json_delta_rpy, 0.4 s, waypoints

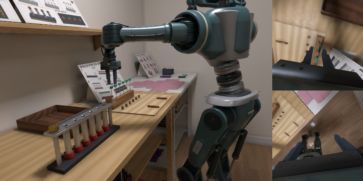R 361 -208 423, 0 0 -100, 0 -100 0, 110. L 476 369 170, -1 1 -100, 86 50 0, 30. Base. Camera -526 937 377, 78 -58 -23, -60 -80 -5

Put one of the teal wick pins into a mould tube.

{"right": {"position": {"x": 0.0, "y": -0.2, "z": -0.3}}, "left": {"position": {"x": 7.4, "y": 3.4, "z": -21.5}, "rotation": {"roll": -0.4, "pitch": -0.3, "yaw": -0.5}, "grip": 0.15}, "base": {"forward": 0.0, "left": -0.1, "turn_left": 0.0}}
